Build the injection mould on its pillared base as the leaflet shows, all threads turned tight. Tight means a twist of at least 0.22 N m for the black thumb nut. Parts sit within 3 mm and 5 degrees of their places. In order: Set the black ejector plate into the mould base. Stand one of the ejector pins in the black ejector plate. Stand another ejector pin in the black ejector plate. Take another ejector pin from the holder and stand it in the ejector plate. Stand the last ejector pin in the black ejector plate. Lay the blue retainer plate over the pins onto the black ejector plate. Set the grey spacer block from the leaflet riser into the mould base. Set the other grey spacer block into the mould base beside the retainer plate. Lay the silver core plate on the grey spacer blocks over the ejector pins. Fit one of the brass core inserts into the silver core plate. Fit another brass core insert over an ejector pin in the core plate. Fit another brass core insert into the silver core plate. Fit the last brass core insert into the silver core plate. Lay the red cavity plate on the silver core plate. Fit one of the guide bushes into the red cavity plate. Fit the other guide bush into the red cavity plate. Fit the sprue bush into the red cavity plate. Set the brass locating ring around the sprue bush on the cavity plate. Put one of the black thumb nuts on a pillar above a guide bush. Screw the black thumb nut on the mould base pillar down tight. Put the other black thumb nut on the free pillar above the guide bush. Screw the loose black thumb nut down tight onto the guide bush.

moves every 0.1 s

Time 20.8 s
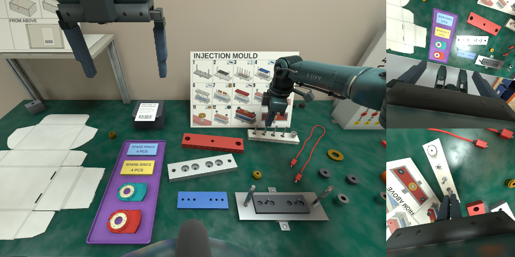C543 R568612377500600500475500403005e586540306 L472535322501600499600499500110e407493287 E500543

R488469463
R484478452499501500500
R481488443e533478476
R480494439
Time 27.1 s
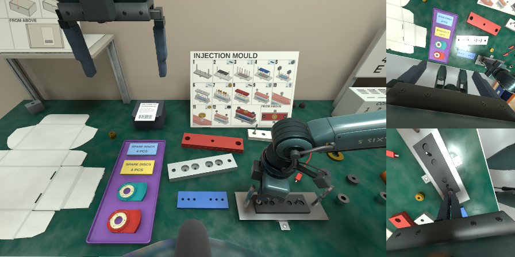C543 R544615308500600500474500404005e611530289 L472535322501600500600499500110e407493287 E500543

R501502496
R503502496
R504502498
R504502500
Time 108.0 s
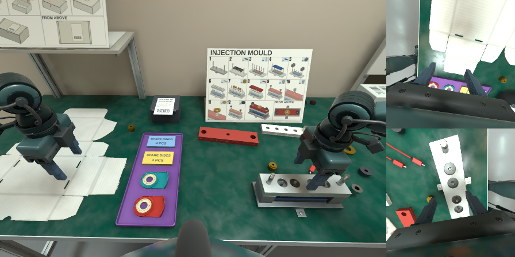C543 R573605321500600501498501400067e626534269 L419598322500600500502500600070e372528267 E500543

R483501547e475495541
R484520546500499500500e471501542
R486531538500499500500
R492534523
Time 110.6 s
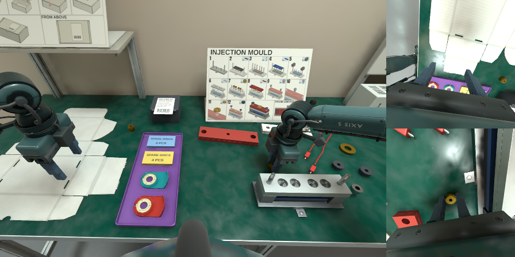C543 R566627342500600500499500400025e611542289 L419598322500600500502500600070e372528266 E500543

R500477499
R500463493
R501457485
R503457475500501500500e517480479
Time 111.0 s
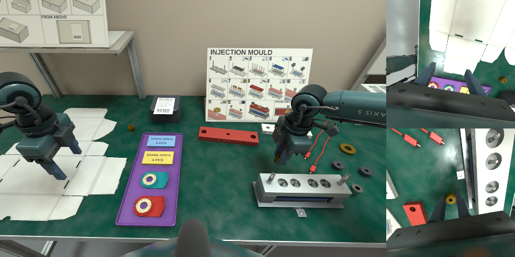C543 R566612338500600501499501400025e615537285 L419598322500600500502500600070e372528266 E500543

R504461467e519481474
R505467461
R505473459
R504481465499501500500
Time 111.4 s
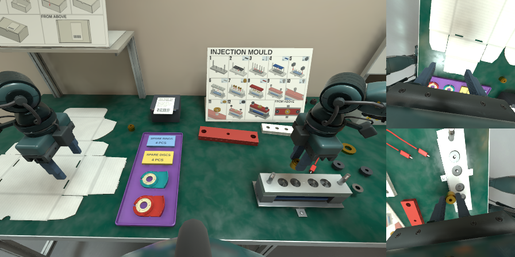C543 R568598322500600501498501400025e623531273 L419598322500600500502500600070e372528266 E500543

R503488474
R502494486
hold
hold
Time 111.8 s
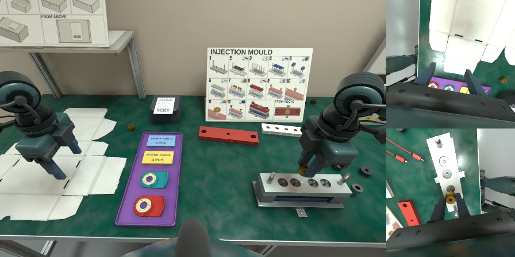C543 R569596317500600500497500400025e626531268 L419598322500600500502500600070e372528266 E500543

hold
hold
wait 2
R498510500
R497519500
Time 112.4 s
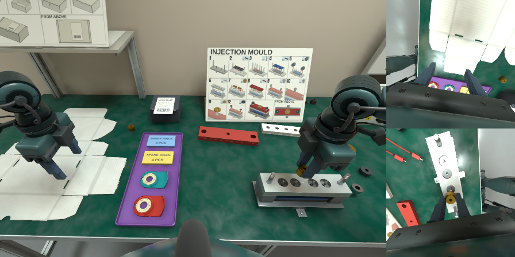C543 R569599317500600500497500400025e626531268 L419598322500600500502500600070e372528266 E500543

R498522500
R500518500
R502513499
R503509499
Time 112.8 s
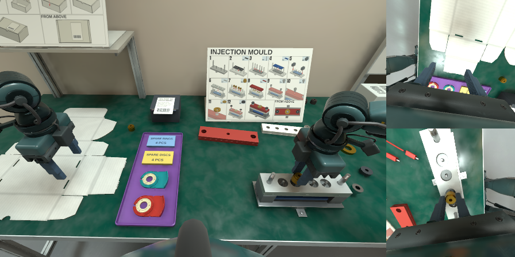C543 R569606317500600500497500400025e625534270 L419598322500600500502500600070e372528266 E500543

R502508499
R500507500
R499507501
R499508500
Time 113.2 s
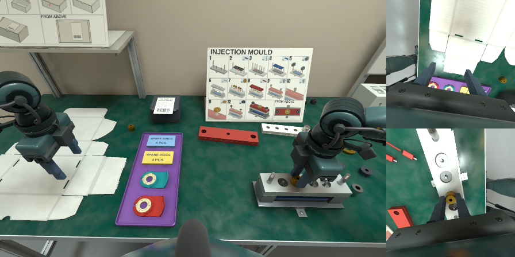C543 R569609317500600500497500400025e625535270 L419598322500600500502500600070e372528266 E500543

R500508500
R500507500
hold
hold
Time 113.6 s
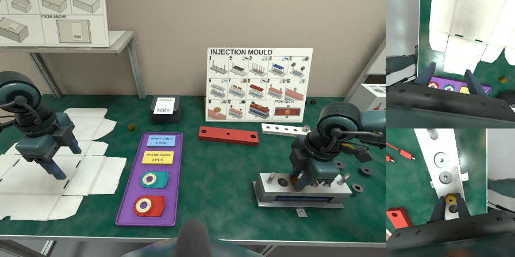C543 R569611317500600500497500400025e625536270 L419598322500600500502500600070e372528266 E500543

R500502500500500500513
hold
hold
hold
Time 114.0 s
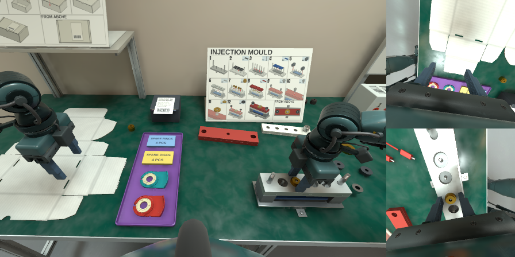C543 R569611317500600501497501400038e625536270 L419598322500600500502500600070e372528267 E500543

R500500500 L500500502500500500474
R501491501 L503502511500496499500
R504481502 L506505524500490498500
R514474507e504489490 L509508539500482496500
